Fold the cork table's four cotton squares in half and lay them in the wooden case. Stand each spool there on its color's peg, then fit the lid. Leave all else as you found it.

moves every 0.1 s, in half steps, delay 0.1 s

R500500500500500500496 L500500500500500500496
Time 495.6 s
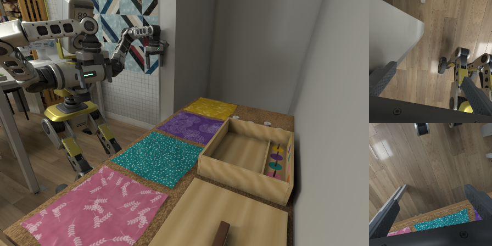C526 R413560450500600500557500582110e348518422 L455565577500600500443500418110e403522626

R498502496500504500500 L496500496
R497504490500508500495 L491500489500502500495
R496506483500512500500 L486500482500506500500
R496508479500514500492 L484500480500506500492
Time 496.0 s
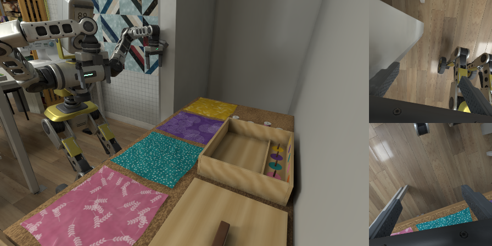C526 R413561449500600500561500580101e347519422 L454565575500600500442500419101e403522626

R497510475500518500500 L481500476500506500500e508500499
R495510471500522500491 L479500471500508500491e518510504
R493512469500524500500 L477502469500510500500e520510502
R492512467500528500492 L475502469500510502492
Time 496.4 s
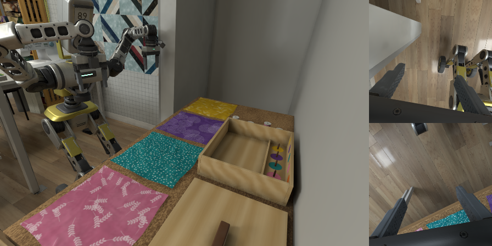C526 R412563443500600500571500570084e345520420 L450565570501600500437501422084e405522626

R490512463500530500500 L475500469500512502500
R490512461500530500495 L479498471500518500495
R492512461500528500500 L481500474500524500500
R492512463500526500496 L483500476498530500496
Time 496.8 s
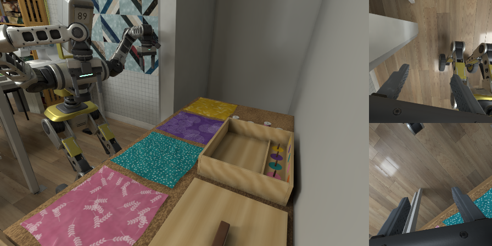C526 R410566435500600500585500553071e341522418 L445565563500600500429501430071e408521624

R492512463500526500500e485502494 L482500478498532500500
R492510463500524500496 L482500478500534500496
R492510465500524500500 L484500478500534502500
R490510465500526500496 L486500480500534502496
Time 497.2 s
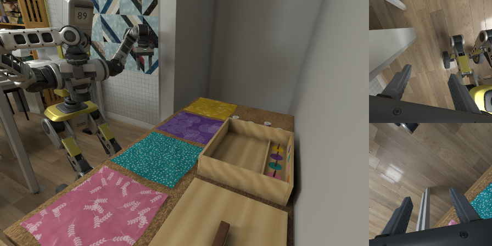C526 R408568427500600500593500536063e338523416 L441565558500600500414500449063e411521624

R492510465500526500500 L486500482500532500500
R492508465498524500495 L486500482500532500495
R492510467498524500500 L488500483500534500500
R492508467500526500497 L490500485500534500497
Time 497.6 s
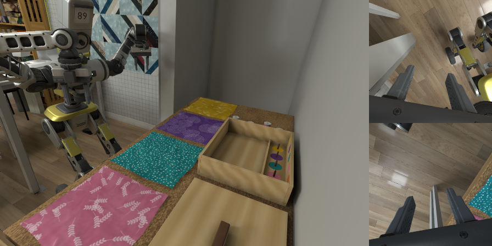C526 R406570419500600500599500517054e335525414 L438565554500600500404500472054e414521622

R491508469500524500500 L491500487500532500500
R493508471500522500497 L493500491500530500497
R495506475500520500500 L495500493500528500500
R495504477500520500500e496498502 L495500493500524500500
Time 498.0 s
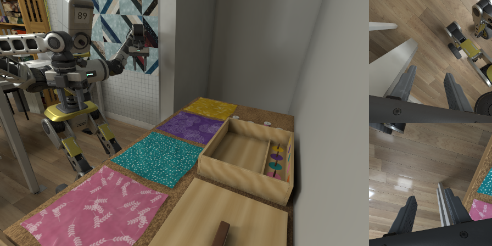C526 R405572413500600500600500499048e333526413 L436565552500600500400500496048e418521621

R494504479500518500500 L496500496500522500500
R494502483500514500496 L498500498500520502496
R495502487500512500500 L500500500500516502500
R497502490500510500500 L500500500500512500500
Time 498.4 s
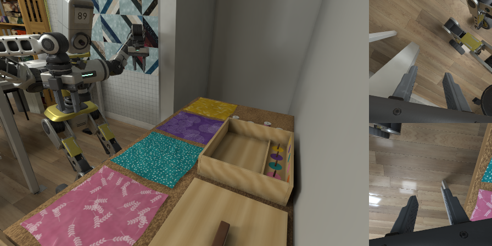C526 R404573409500600500599500487044e332527413 L436565551500600500401500512044e420522620

R499500492 L500500500500508500500
R498500496500502502500
R500500500
hold
